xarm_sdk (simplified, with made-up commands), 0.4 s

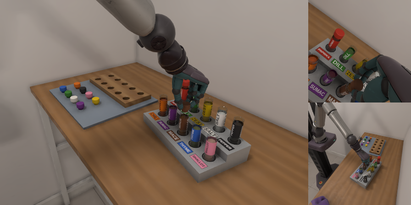R 605 -77 133, 0 0 -100, 99 -10 0, 18, tips 14 29 124, 23 63 126, 5 63 125, -10 43 56, -22 42 51. Base. Camera 184 -438 435, 57 67 -48, 77 -64 2
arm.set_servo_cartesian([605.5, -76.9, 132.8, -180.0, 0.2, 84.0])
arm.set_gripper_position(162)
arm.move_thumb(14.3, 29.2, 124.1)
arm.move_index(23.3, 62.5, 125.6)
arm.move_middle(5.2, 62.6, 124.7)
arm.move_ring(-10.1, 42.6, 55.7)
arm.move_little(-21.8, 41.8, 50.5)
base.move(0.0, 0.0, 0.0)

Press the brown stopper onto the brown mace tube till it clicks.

arm.set_servo_cartesian([605.9, -77.4, 117.5, -180.0, 0.2, 84.0])
arm.set_gripper_position(29)
arm.move_thumb(19.3, 62.5, 109.6)
arm.move_index(20.1, 41.3, 116.6)
arm.move_middle(5.3, 47.9, 118.1)
arm.move_ring(-10.6, 42.2, 56.0)
arm.move_little(-21.5, 41.8, 50.6)
